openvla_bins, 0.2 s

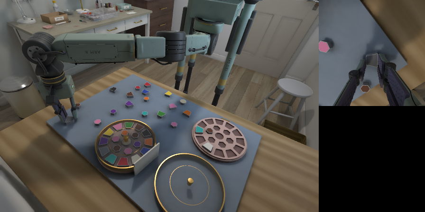R -326 32 601, -6 75 66, -97 10 -21, 25. Base. Camera 1257, 7 -75 -66

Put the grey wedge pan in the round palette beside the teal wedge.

129 120 121 128 128 128 40 128 128 128
